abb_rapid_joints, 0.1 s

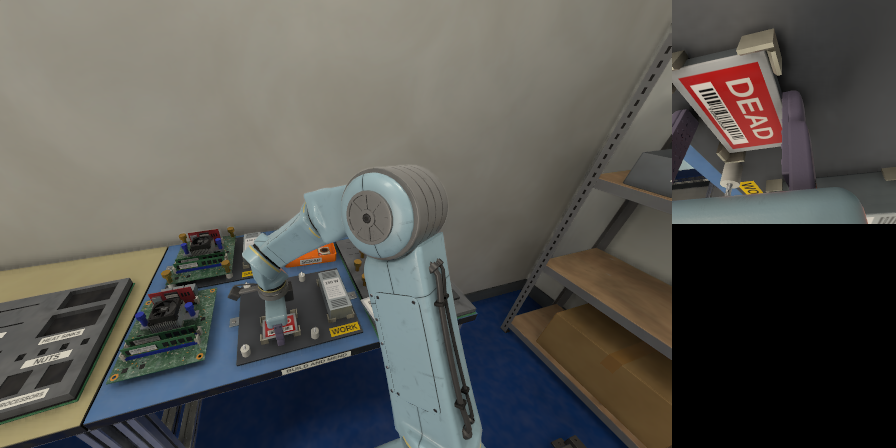R joints -3 23 29 114 -30 54 117, 453 190 2, 0 0 -100, 100 -1 0, 66. Torso joints 386. Camera 26 160 527, 82 -23 -53, -28 -96 0
MoveAbsJ [-2.5,23.0,29.5,114.1,-29.7,54.2,116.8], vmax, fine, tool0;
g_MoveTo 66.4;
Set_torso [386.4];

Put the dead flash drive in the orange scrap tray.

g_MoveTo 52.4;
